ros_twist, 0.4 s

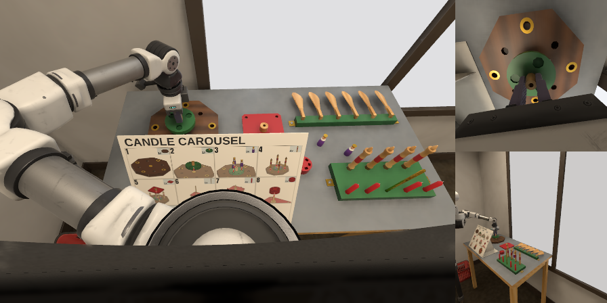R 709 145 89, 0 1 -100, 99 12 1, 19. Base. Head -2 60. Camera 237 -2 661, 50 -2 -87, -3 -100 0

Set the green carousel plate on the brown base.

twist: {linear: {x: 0.006, y: -0.004, z: -0.006}, angular: {x: 0.00, y: 0.00, z: 0.00}}
gripper: {position: 0.001}
cmd_vel: {linear: {x: 0.000, y: 0.000}, angular: {z: 0.000}}
head: {pan: 0.00, tilt: 0.00}
